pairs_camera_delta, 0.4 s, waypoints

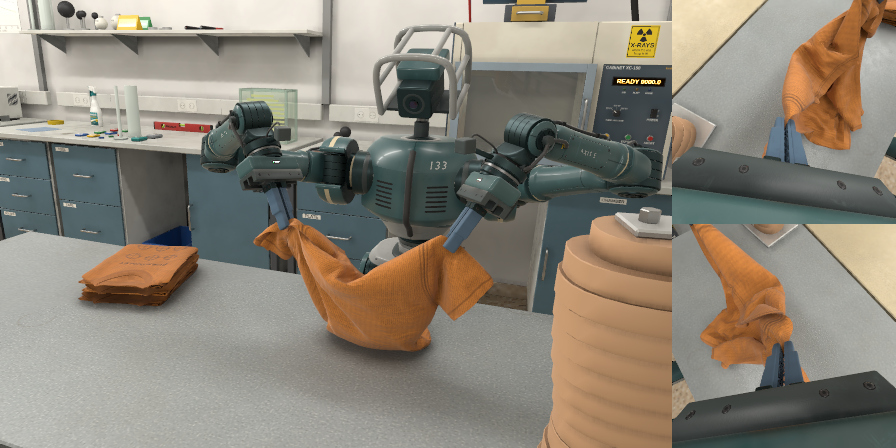R -89 -4 902, 32 93 -19, -68 8 -73, 4. L 185 31 810, -57 82 10, -9 -18 98, 2. Base. Camera 1302, 2 -96 -29

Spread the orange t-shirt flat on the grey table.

R: position x=+11 y=-73 z=+19 rotation rx=-3.8 ry=-8.5 rz=-2.5 grip=-4 | L: position x=+19 y=-71 z=+17 rotation rx=-3.3 ry=+7.4 rz=+4.7 grip=+1 | base forward=+0 left=+0 turn_left=+0.0
